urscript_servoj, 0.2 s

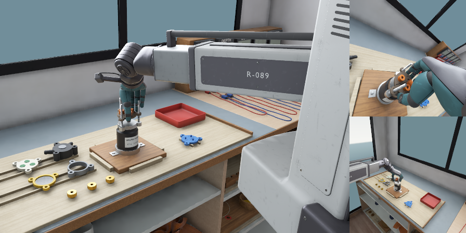R joints -37 84 85 -35 -61 60, 622 320 156, 5 -3 -100, 98 -21 6, 52, tips 15 13 122, 21 81 123, 4 78 123, -12 72 120, -27 74 107. Torso joints 710. Base. Camera -399 533 572, 87 -31 -38, -32 -95 3
servoj([-0.6377, 1.4654, 0.085, -0.6071, -1.0605, 1.0403])
rq_move(113)
set_thumb([0.015, 0.013, 0.122])
set_index([0.021, 0.081, 0.123])
set_middle([0.004, 0.078, 0.123])
set_ring([-0.012, 0.072, 0.120])
set_little([-0.027, 0.074, 0.107])
set_torso([0.710])
set_base([0.000, 0.000, 0.0000])

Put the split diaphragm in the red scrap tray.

servoj([-0.6380, 1.4950, 0.084, -0.5982, -1.0854, 1.0212])
rq_move(154)
set_thumb([0.016, 0.030, 0.119])
set_index([0.020, 0.067, 0.122])
set_middle([0.004, 0.071, 0.122])
set_base([0.000, 0.000, -0.0002])
